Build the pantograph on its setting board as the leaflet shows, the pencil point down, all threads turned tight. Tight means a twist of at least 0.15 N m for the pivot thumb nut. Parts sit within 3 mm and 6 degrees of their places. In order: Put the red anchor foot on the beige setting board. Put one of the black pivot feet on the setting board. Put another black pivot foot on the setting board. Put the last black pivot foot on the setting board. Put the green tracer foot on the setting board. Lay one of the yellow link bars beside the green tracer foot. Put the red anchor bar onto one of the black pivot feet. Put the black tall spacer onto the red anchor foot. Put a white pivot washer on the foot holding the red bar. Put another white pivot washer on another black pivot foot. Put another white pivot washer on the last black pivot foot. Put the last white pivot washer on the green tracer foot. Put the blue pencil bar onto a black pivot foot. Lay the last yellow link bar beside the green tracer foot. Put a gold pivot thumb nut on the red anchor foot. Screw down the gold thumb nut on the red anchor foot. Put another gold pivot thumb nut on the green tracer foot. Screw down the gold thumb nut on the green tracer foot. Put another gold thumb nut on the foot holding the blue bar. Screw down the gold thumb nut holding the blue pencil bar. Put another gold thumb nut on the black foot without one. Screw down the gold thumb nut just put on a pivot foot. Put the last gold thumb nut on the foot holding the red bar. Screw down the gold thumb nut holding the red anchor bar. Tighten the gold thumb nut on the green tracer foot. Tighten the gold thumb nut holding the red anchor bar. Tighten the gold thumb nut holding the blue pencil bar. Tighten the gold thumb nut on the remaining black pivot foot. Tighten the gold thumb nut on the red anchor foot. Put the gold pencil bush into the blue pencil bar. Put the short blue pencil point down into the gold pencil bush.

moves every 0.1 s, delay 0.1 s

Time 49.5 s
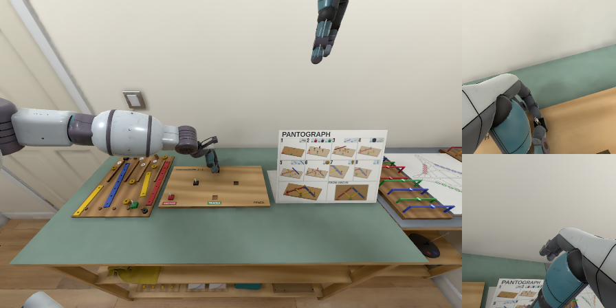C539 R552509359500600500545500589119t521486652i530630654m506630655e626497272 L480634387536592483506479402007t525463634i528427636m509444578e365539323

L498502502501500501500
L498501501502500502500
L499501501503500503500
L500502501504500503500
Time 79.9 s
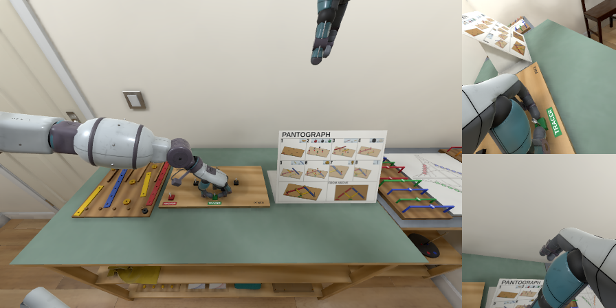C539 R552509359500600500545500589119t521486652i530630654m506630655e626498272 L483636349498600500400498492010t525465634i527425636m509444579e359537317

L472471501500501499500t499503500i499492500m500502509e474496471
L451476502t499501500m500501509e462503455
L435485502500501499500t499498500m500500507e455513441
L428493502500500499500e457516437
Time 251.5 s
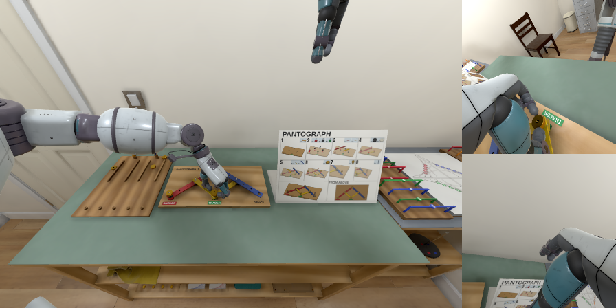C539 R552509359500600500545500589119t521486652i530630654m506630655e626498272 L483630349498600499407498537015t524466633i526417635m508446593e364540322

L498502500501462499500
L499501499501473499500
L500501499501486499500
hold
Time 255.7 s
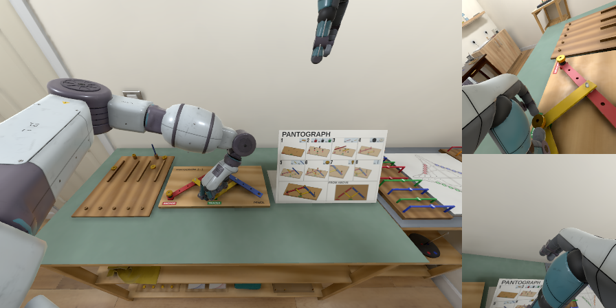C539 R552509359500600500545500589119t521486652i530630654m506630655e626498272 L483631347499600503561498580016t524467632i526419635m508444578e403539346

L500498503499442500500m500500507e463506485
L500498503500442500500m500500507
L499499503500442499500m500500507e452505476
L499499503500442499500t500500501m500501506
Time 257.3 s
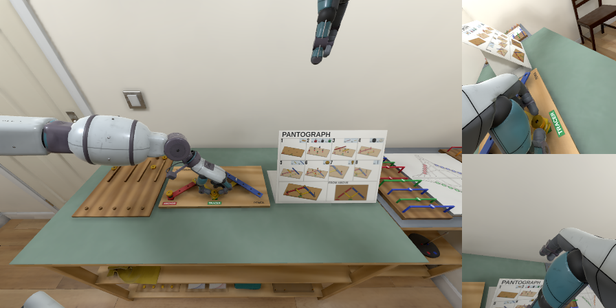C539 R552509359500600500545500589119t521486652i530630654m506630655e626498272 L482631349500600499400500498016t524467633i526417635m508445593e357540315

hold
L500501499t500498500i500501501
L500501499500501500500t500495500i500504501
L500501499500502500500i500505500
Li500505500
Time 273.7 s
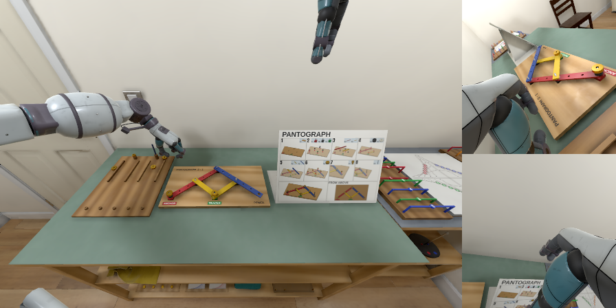C539 R552509359500600500545500589119t521486652i530630654m506630655e626498272 L425622398501600500400501503020t524470633i525414635m509446593e350539307

L472501526501460499500
L472502526501460500500
L472504526501461500500
L473510525501462500500
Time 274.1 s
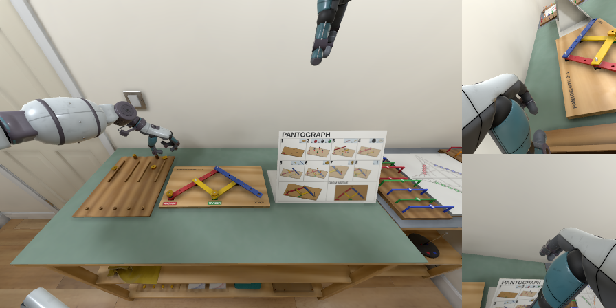C539 R552510359500600500545500589119t521486652i530630654m506630655e626498272 L413623408501600500413501450020t524470633i525414635m509446593e345540299

L475519523501465500500
L484525516501476500500
L492527508501487501500e502501504
L498520502e502500503
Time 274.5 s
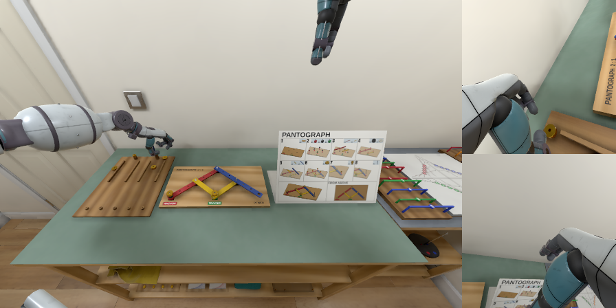C539 R552509359500600500545500589119t521486652i530630654m506630655e626498272 L405631415502600501437502423020t524470633i525414635m509446593e344541298

Le501498502
hold
hold
hold
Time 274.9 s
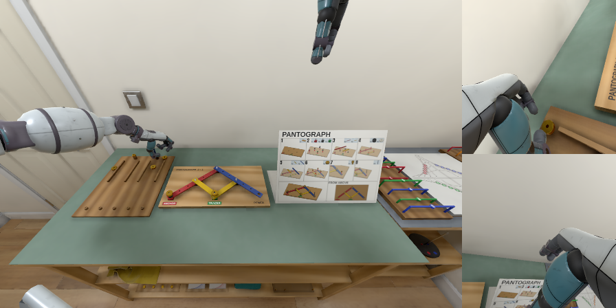C539 R552509359500600500545500589119t521486652i530630654m506630655e626498272 L405633415501600502437502422020t524470633i525414635m509446593e344540299

hold
hold
L501501501
hold
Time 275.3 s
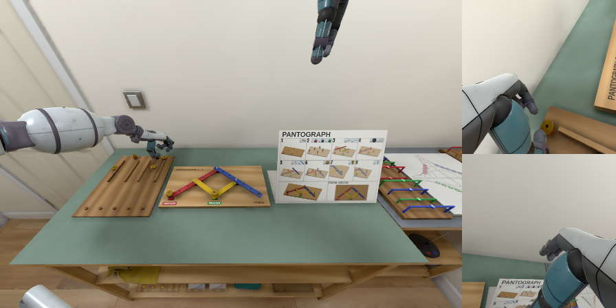C539 R552509359500600500545500589119t521486652i530630654m506630655e626498272 L405633415501600502437502422020t524470633i525414635m509446593e344540299

hold
hold
L501508495500500501500t500498500i500501500
L502516491501500502500i500502500
L502519492t500496499i500504499m500500497
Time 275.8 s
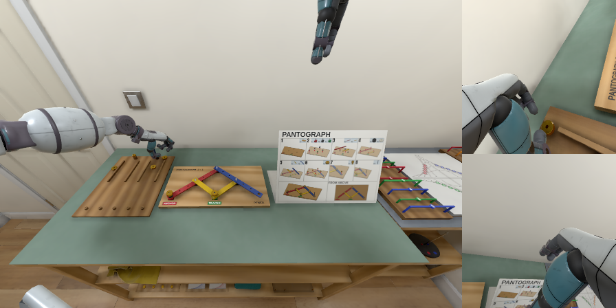C539 R552509359500600500545500589119t521486652i530630654m506630655e626498272 L406635414500600501437501422019t524469633i525414635m509446593e344541299

L501514497t499500500i500501500m500500501
L500508499m500500501
Lt500501501
hold
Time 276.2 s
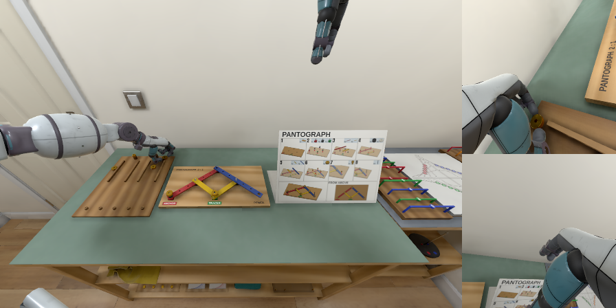C539 R552509359500600500545500589119t521486652i530630654m506630655e626498272 L406640412499600502437502422017t524468633i526417635m509446593e344541299

Li500499501
Li500498501
Lt500496500i500503501
Lt500495499i500505500
Lt500495500
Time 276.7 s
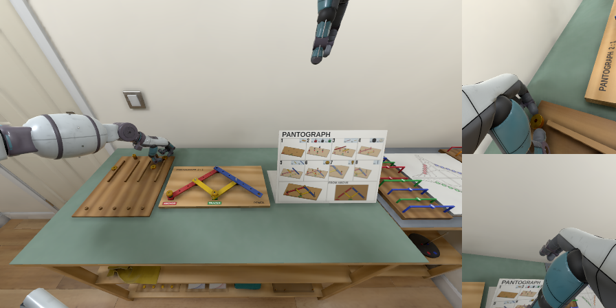C539 R552509359500600500545500589119t521486652i530630654m506630655e626498272 L406640413500600503437502422014t524465633i526418636m509446593e344541299

Lt500497500i501505500
Li501505500
L500501500t500503500i500501500
Lt500501499i500502499m500500498
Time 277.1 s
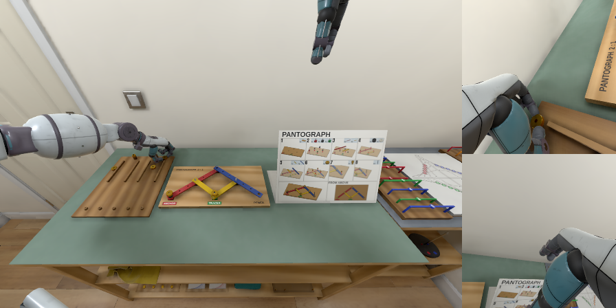C539 R552509359500600500545500589119t521486652i530630654m506630655e626498272 L406640413499600503437502422010t524464634i526422636m509446593e344541299

Lt500497498i500504498m500501496
Lt501495498i501505498
Lm500500496
Lt501494498i501506498m500500496
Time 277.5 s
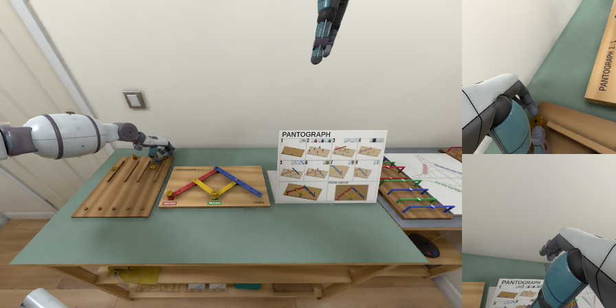C539 R552509359500600500545500589119t521486652i530630654m506630655e626498272 L406640412499600502437502422009t524464633i527423634m509446589e344541299

Lm500500496
Li501506498m500500496
Lt500494498m500500496
Li501506498m500500496
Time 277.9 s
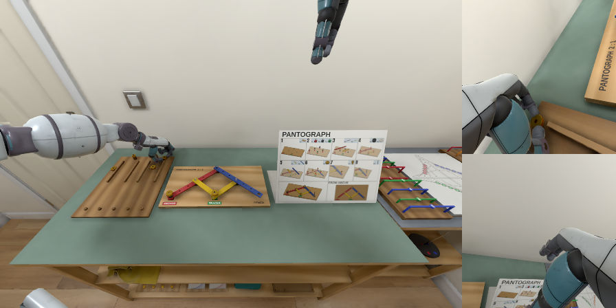C539 R552509359500600500545500589119t521486652i530630654m506630655e626498272 L406640412499600502437502422008t524463633i527424634m509446584e344541299

L500498500m500500496
L501486500500499500500
L504472498m500499498
L515459493500496500500
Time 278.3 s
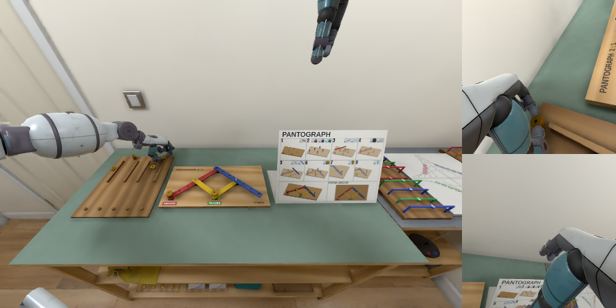C540 R552509359500600500545500589119t521486652i530630654m506630655e626498272 L407635412499600503437502422008t524463633i527424635m509446580e343541297

L527456486500493500500
L541463481500489500500
L549476477500487500500
L555489474500485500500e504495508
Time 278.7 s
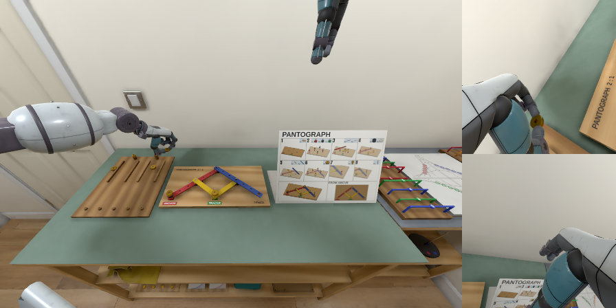C539 R552509359500600500545500589119t521486652i530630654m506630655e626498273 L421621406499600503448502414008t524463633i527424635m509445579e341540294

L558495473500484500500e509492515
L561498472500484500500e516492524
L563500470500483500500e521491531
L565500469500483500500
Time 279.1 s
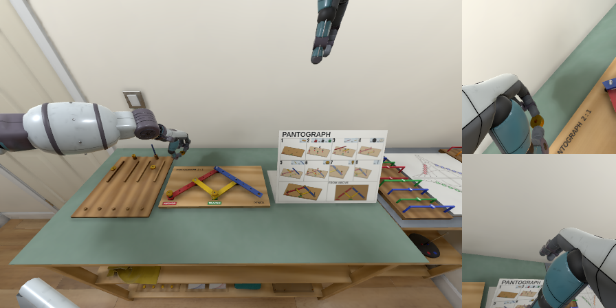C539 R552509359500600500545500589119t521486652i530630654m506630655e626498272 L445619394499600502468502405008t524463633i527424635m509445579e347536302

L566500469500482500500
L566500470500482499500e544490549
L566501469501482499500e553491552
L565501470501483500500e560491553
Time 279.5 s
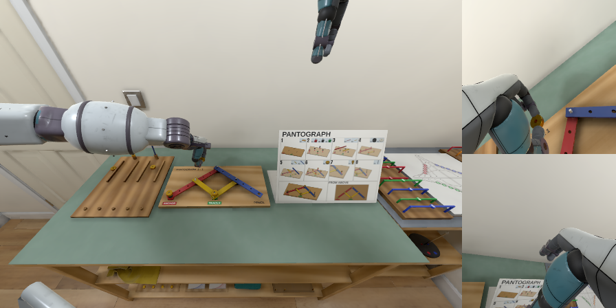C539 R552509359500600499545500589119t521486652i530630654m506630655e626498272 L471619382499600503493503400008t524463633i527424635m509445579e363533321

L565503469500483500500e570495553
L561510471499484500500e571500548
L555513475500486500500e569506540
L537520482500490501500e552510528
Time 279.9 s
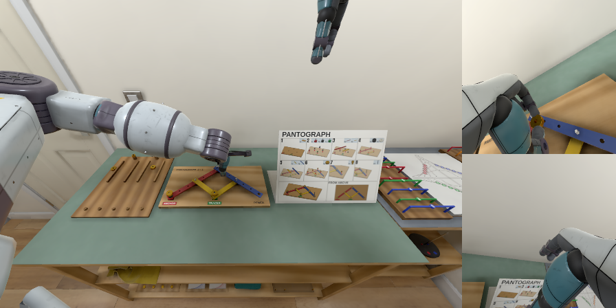C539 R552509359500600500545500589119t521486652i530630654m506630655e626498272 L495623371499600503514503401008t524463633i527424635m509445579e390533340

L520522490e533511516
L506516497499498500500
hold
hold
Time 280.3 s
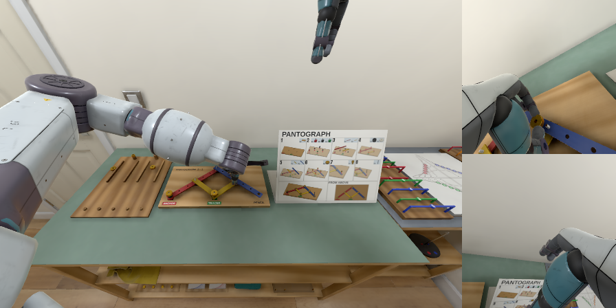C539 R552509359500600500545500589119t521486652i530630654m506630655e626498272 L501628368499600503519503402008t524463633i527424635m509445579e398536344

hold
hold
hold
L505500498
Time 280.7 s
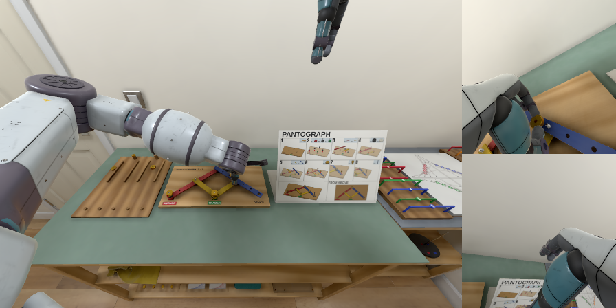C539 R552509359500600500545500589119t521486652i530630654m506630655e626498272 L500628368499600502519503402008t524463633i527424635m509445579e398536344

L510500496
L510502496t502494498m500499499
L506504498
L502506500
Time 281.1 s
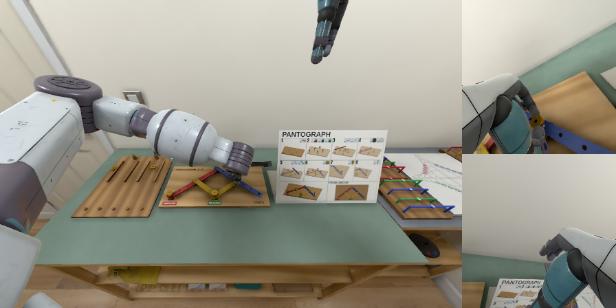C539 R552509359500600500545500589119t521486652i530630654m506630655e626498272 L504629367499600502519503402009t525463633i527424635m509444579e401537345

L501505500
L500503500
L500501500
hold
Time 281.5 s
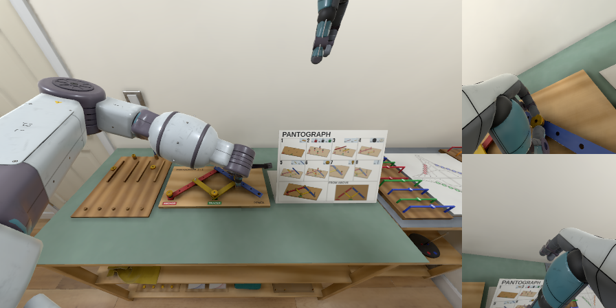C539 R552509359500600500545500589119t521486652i530630654m506630655e626498272 L504630367499600502519503402009t525463633i527424635m509444578e402538345

hold
hold
hold
hold
